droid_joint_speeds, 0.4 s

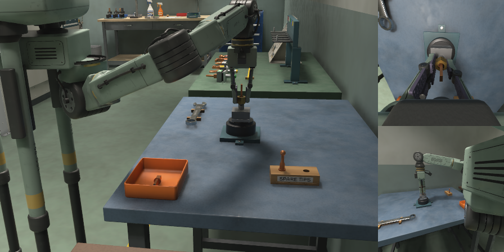R joints 42 111 -74 103 114 -100 -18, 666 111 988, 0 0 -100, 100 -10 0, 23. Torso joints 604. Base. Camera 564 -1074 1292, -5 95 -32, 100 4 -2

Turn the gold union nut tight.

[0.04, 0.12, -0.09, 0.01, 0.09, 0.12, 1.85, 1.00, 0.002, 0.000, 0.000, 0.000]
